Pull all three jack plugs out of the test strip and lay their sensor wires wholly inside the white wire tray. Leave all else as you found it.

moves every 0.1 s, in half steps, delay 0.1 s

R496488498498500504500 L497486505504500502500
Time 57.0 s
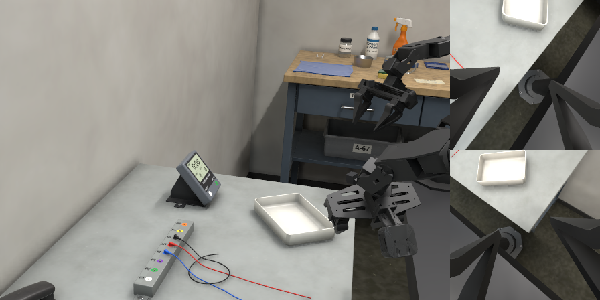C521 R588607575454584471442496581066 L562620468493584553598496518066

L493486505503506506500
L486484504501514514500
L471482503498530529500
L452480501494548545500
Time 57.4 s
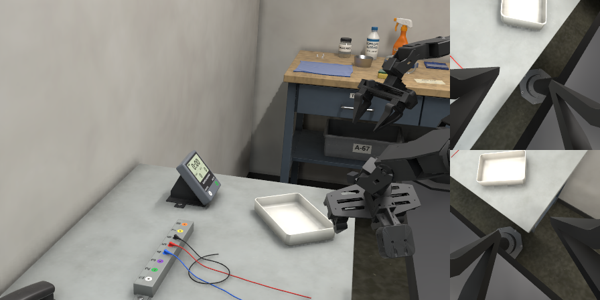C521 R588607575454584471442496581066 L561620468493584553599500513066

L436480500490562556500
L429480501488570561500
L429482501485572562500
L428482502483572561500
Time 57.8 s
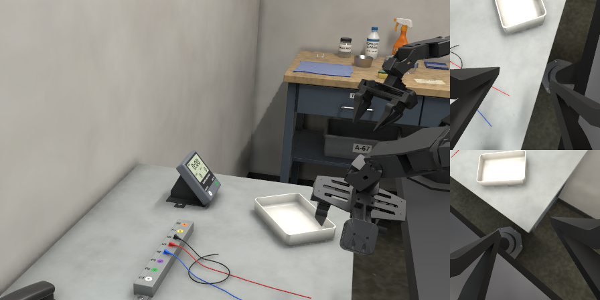C521 R588607575454584471442496581066 L555619468488585551596524483066

L428482502481572560500
L426480503479574561500
L424482502479574561500
L424482502477574560500
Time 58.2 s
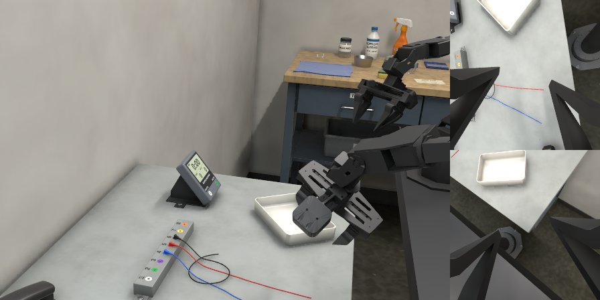C521 R588607575454584471442496581066 L544619467480586547562548438066

L424484502475574559500
L424486502473574558500
L424488502472574557500
L424488502470574556500
